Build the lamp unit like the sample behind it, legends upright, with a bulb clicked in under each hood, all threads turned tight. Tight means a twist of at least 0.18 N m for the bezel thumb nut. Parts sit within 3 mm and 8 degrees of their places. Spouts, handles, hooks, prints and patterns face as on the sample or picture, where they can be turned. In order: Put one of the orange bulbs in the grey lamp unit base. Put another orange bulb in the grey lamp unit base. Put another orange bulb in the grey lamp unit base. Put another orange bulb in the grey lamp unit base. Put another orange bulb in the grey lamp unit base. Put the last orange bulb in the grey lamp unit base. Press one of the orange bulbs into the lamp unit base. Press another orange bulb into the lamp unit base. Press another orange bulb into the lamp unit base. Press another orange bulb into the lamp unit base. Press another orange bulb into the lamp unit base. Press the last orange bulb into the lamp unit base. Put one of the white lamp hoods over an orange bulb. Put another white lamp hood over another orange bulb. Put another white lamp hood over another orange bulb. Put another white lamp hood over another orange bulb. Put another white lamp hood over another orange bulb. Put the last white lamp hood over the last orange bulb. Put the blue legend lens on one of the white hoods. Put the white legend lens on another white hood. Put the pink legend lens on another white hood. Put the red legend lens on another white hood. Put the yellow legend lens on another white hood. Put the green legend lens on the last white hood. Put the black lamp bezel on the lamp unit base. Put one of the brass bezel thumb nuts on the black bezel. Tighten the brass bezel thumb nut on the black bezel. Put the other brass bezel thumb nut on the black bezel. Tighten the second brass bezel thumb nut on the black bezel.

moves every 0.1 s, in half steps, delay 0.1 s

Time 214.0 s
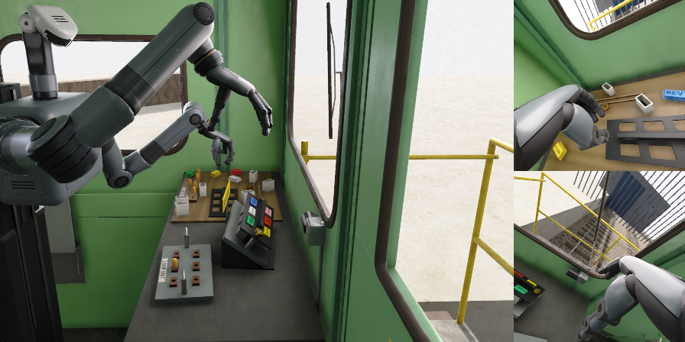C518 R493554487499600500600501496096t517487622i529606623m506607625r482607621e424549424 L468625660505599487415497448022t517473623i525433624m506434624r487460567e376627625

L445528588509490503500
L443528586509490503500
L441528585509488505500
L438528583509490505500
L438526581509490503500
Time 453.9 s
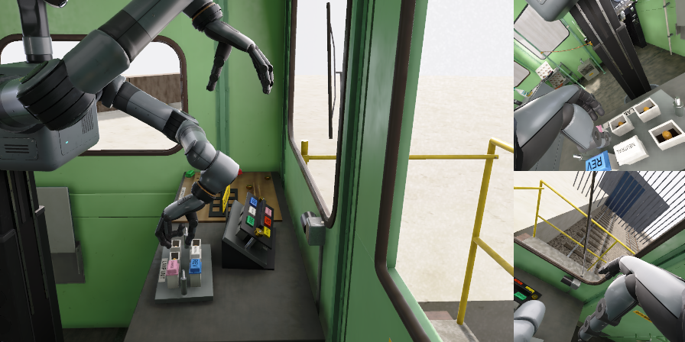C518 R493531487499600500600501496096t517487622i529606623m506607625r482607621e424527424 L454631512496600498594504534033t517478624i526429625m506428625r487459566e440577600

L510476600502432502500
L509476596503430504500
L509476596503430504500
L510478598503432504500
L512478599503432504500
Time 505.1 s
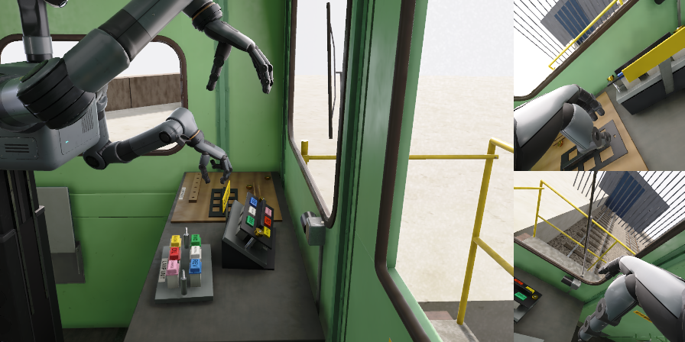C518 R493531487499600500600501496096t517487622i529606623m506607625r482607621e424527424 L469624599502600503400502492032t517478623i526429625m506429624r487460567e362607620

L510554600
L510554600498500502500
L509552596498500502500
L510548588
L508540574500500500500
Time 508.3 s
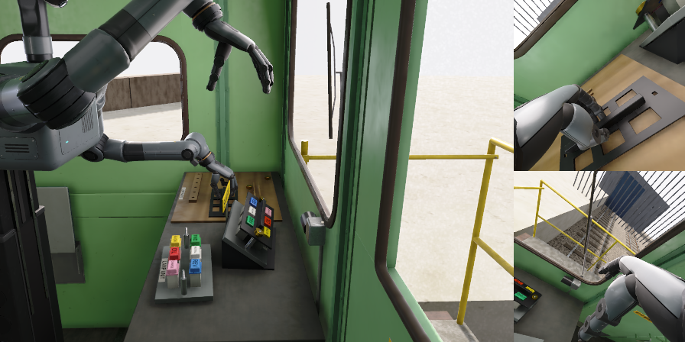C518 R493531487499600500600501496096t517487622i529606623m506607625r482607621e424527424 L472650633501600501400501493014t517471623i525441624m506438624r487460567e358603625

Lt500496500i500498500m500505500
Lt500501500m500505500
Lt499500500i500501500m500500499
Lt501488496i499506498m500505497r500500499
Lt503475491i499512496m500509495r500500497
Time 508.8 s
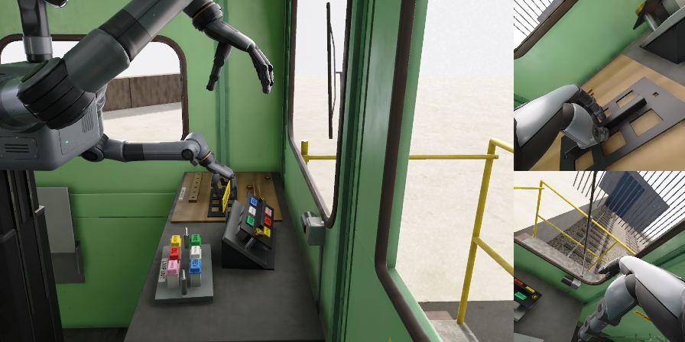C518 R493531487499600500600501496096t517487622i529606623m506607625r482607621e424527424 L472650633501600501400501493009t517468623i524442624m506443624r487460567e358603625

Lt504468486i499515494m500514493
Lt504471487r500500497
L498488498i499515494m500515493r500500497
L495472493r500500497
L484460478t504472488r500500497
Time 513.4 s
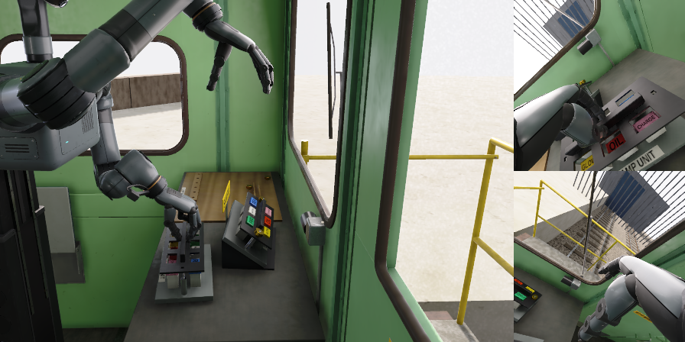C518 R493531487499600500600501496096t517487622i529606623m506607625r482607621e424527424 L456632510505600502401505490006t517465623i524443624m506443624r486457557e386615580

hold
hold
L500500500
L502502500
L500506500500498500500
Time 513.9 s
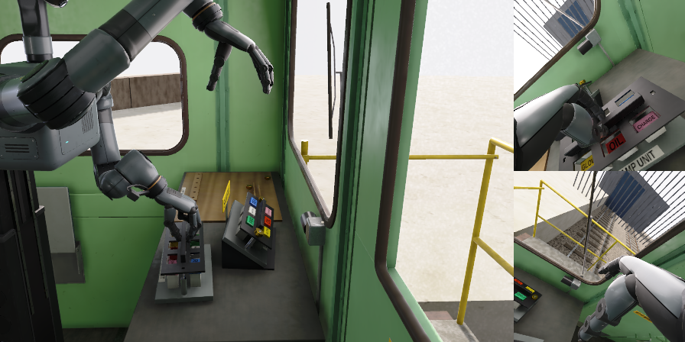C518 R493531487499600500600501496096t517487622i529606623m506607625r482607621e424527424 L456632510505600502401505490005t517465623i524443624m506444624r486457557e386615580

L500508500
L500508500
L500498500
hold
hold
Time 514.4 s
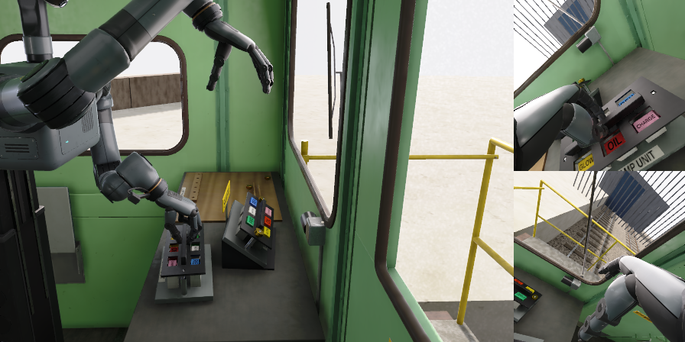C518 R493531487499600500600501496096t517487622i529606623m506607625r482607621e424527424 L456633510505600502401505489005t517465623i524443624m506443624r486457557e386615580

hold
hold
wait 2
L500494500
L498492500
hold
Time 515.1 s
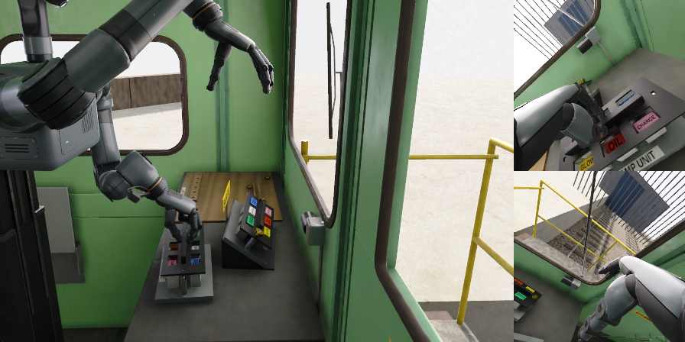C518 R493531487499600500600501496096t517487622i529606623m506607625r482607621e424527424 L456632510505600502401505489005t517465623i524443624m506443624r486457557e386615580

L498496500498502500500
hold
L498498502498500502500
L498500502498500502500
L500500500
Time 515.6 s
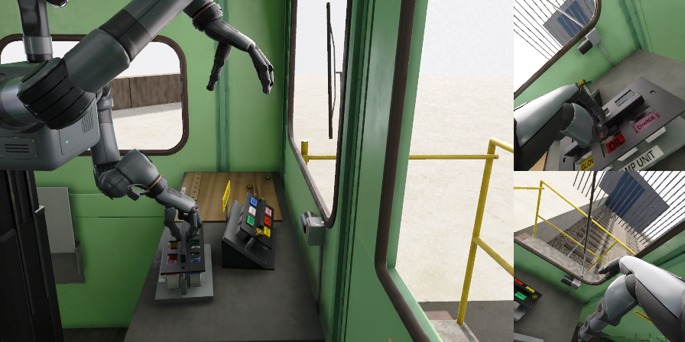C518 R493531487499600500600501496096t517487622i529606623m506607625r482607621e424527424 L456632510504600500401504490005t517465623i524443624m506444624r486457557e385615580

L500502500
L500506500
L498510500
L498510500
L500510500
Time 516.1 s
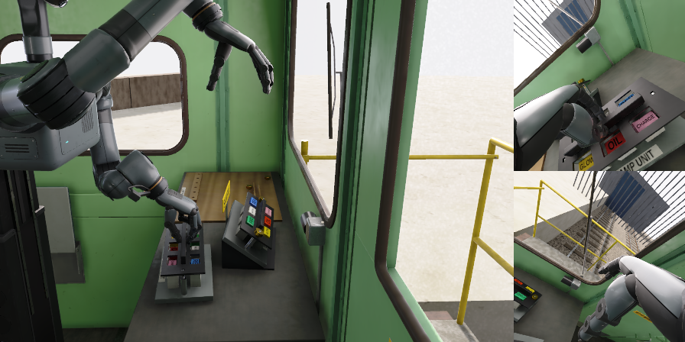C518 R493531487499600500600501496096t517487622i529606623m506607625r482607621e424527424 L456633510504600500401504490005t517465623i524443624m506444624r486457557e385615581

L500510500
L500510500
L500510502m500514493
L500498500
L500498502
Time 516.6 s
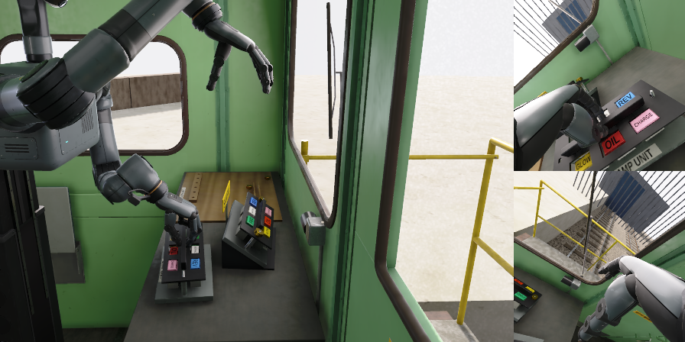C518 R493531487500600500600500496096t517487622i529606623m506607625r482607621e424527424 L456635510504600500401504490005t517466623i524443624m506444623r486457557e385615581

hold
hold
hold
hold
hold
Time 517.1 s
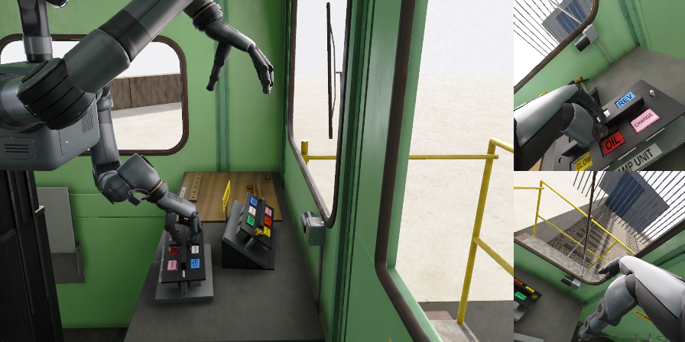C518 R493531487499600500600501496096t517487622i529606623m506607625r482607621e424527424 L456635510504600500401504490005t517466623i524443624m506444623r486457557e385615581

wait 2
L500500502
hold
L501500504
Li499517492m500513493
L499500504
hold
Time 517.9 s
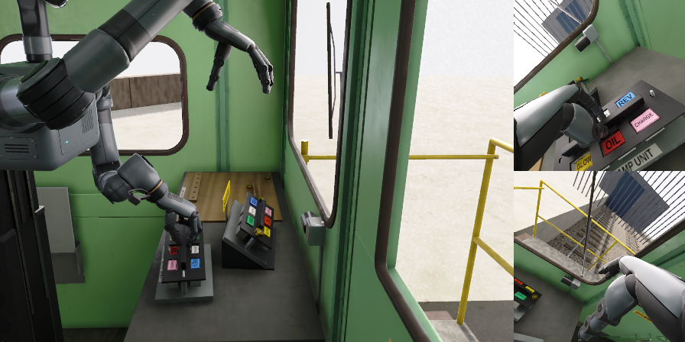C518 R493531486499600500600501496096t517487622i529606623m506607625r482607621e424527424 L456635510504600500401504490005t517466623i524443624m506444623r486457557e384615581

L496502503
L496500501
L498500500
L500500498
L502500498
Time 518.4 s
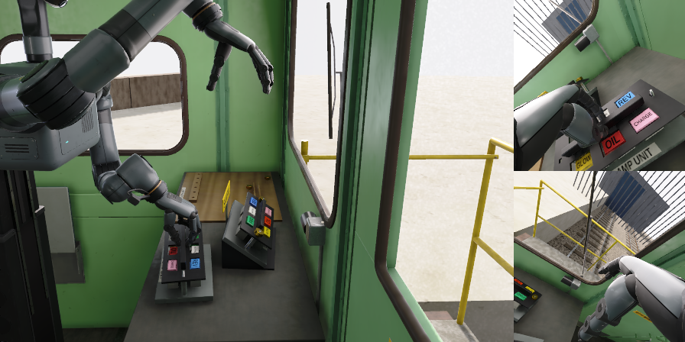C518 R493531487499600500600501496096t517487622i529606623m506607625r482607621e424527424 L456635510504600500401504490005t518466623i524443624m506444623r486457557e384615581

L504500499
hold
L504500501
L503500504
L501500506
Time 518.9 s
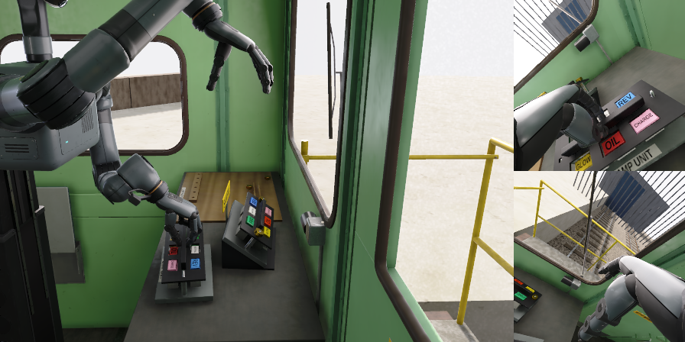C518 R493531487499600500600501496096t517487622i529606623m506607625r482607621e424527424 L456635510504600500401504490005t517466623i524443624m506444623r486457557e385615581

hold
L497498505
L494500503
L494500501
L494502499
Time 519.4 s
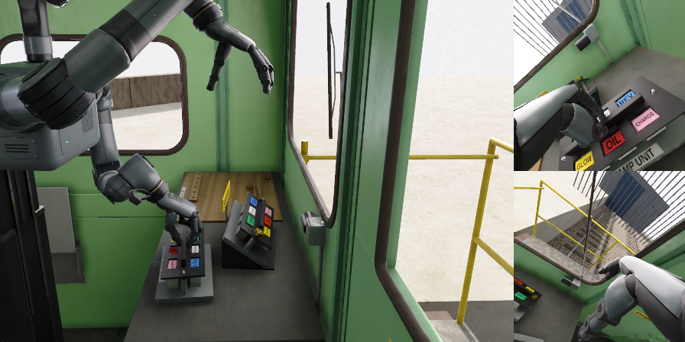C518 R493531487499600500600501496096t517487622i529606623m506607625r482607621e424527424 L456636511504600500401504490005t517466623i524443624m506444624r486457557e384615582

L495502497
L497502494
L497500492
L499500494
L501500496
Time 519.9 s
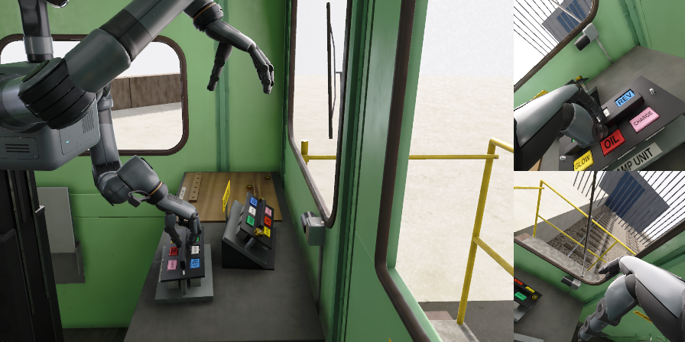C518 R493531487499600500600501496096t517487622i529606623m506607625r482607621e424527424 L456636510504600500401504490006t517466623i524443624m506444624r486457557e384615581

L504500497
L504498499
L504498501
L503500504
L498502502
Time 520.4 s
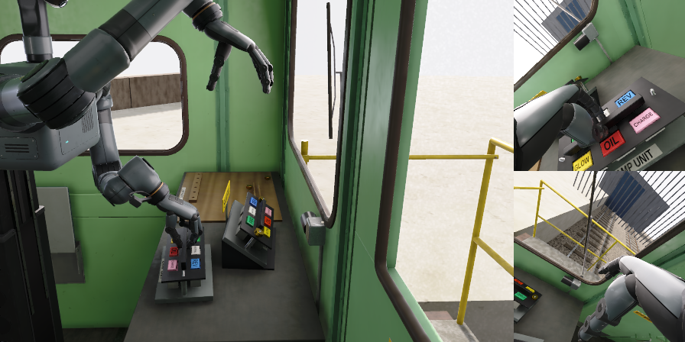C518 R493531487499600500600501496096t517487622i529606623m506607625r482607621e424527424 L457637510504600500401504490006t517466623i524443624m506444624r486457557e384615581

L496502501
L496500499
hold
hold
hold
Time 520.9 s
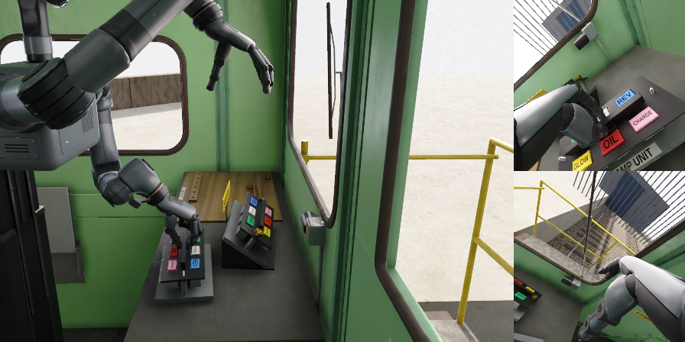C518 R493531487499600500600501496096t517487622i529606623m506607625r482607621e424527424 L456637510504600500401504490005t517466623i524443624m506444624r486457557e384615582

hold
L500494500
L498492500
L498494500500502498500
hold
L496498501498502498500
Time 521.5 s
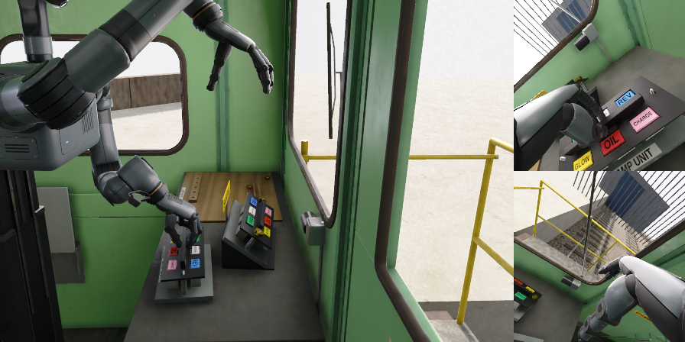C518 R493531487499600500600501496096t517487622i529606623m506607625r482607621e424527424 L456636510505600500401505491005t517466623i524443624m506444624r486457557e384615582

L496498499498502498500
hold
L498500500
L498504500
L498508500
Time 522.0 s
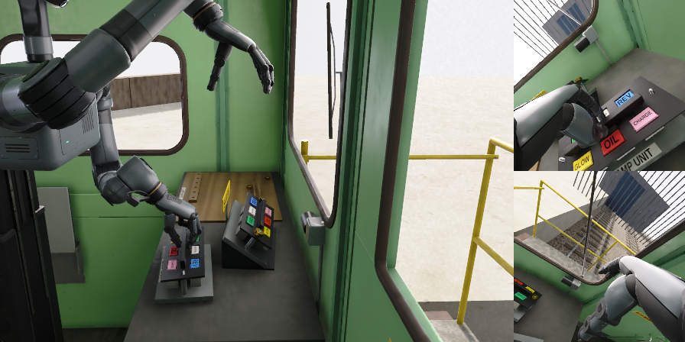C518 R493531487499600500600501496096t517487622i529606623m506607625r482607621e424527424 L456636510506600499401506492006t517466623i524443624m506444624r486457557e383615583

L498508500
L498508500
L498508498t503473489m500513494
L496508499
L498496500
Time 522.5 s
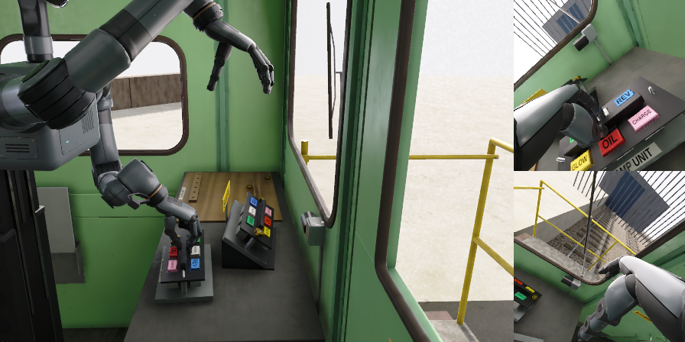C518 R493531487499600500600501496096t517487622i529606623m506607625r482607621e424527424 L456638510506600499401506491005t517465623i524443624m506444624r486457557e383615583

hold
L498498498
hold
hold
hold
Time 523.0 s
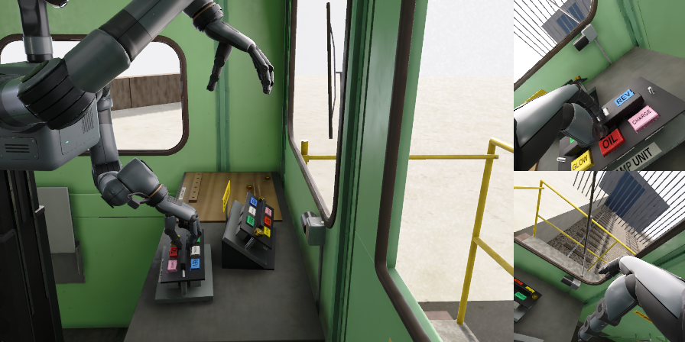C518 R493531487499600500600501496096t517487622i529606623m506607625r482607621e424527424 L456638510506600499401505491006t517465623i524443624m506443624r486457557e383615583

L496500499t501484494i499511496m500508496
Lt500497499i500502499m500502499
Lt500501500i500499500m500499500
Lt500502500i500499500m500499500
Lt500502500i500499500m500499500
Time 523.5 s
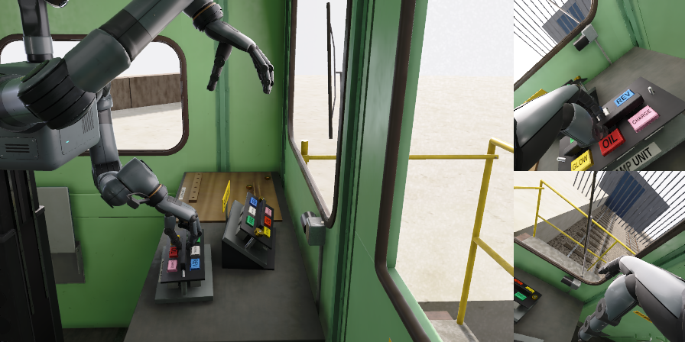C518 R493531487499600500600501496096t517487622i529606623m506607625r482607621e424527424 L456638510506600499401506491008t517466623i525441624m506442625r486457557e383615583

Lt500503500i500499500m500499500
Lt500507500i501493499m500492499r500501503
Li501491499m500490499r500502506
L500500500i501492500r500502507
Lt500502501i500497501m500497501r500501506
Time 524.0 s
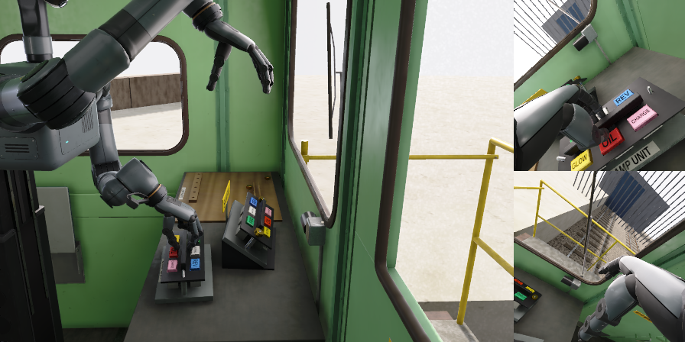C518 R493531487499600500600501496096t517487622i529606623m506607625r482607621e424527424 L455638510506600499400505492021t517472623i525434624m506434624r487459559e383615583

L500494502i500501501r500500504
L500480502r500500503
L500464500m500501500
L500452500
L500448500
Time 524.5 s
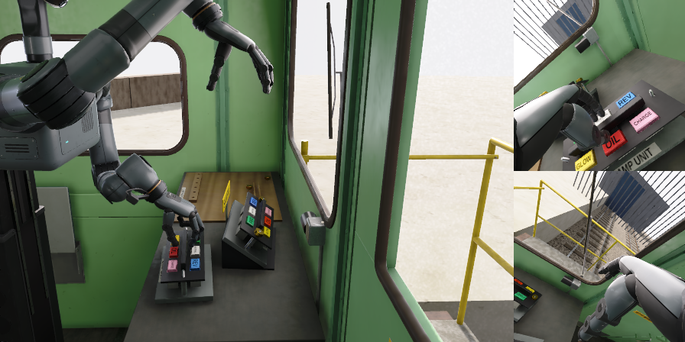C518 R493531487499600500600501496096t517487622i529606623m506607625r482607621e424527424 L455634510506600499400505492026t517475624i525432625m506431625r487460566e383615582

L500454500
L500468500
hold
L500496500
hold
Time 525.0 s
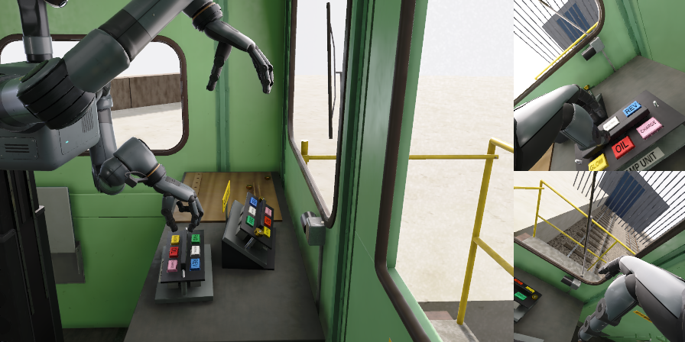C518 R493531487499600500600501496096t517487622i529606623m506607625r482607621e424527424 L456624510506600499401505492026t517475624i525432625m506432625r487460567e385615578

hold
Lt500501500i500499500
Lt500507501i501491502m500507495
Lt500520501i502478502m500518481
Lt500531500i503469500m500521466
Lt500531497i503472497m500517460
Lm500507470
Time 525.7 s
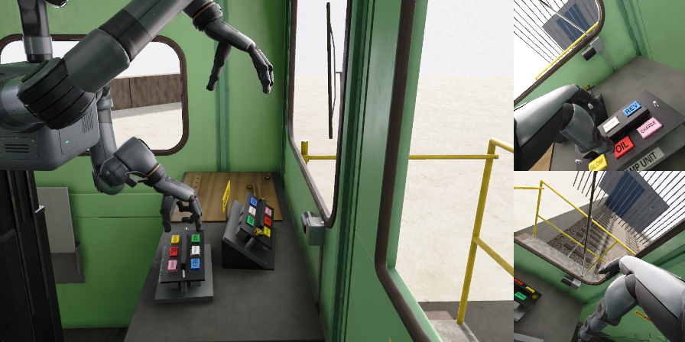C518 R493531487499600500600501496096t517487622i529606623m506607625r482607621e424527424 L456624510506600499401505492059t517503625i528402626m506454592r487460567e385615578

Lm500503487
Lt500504499m500501494
Lm500500497
hold
hold
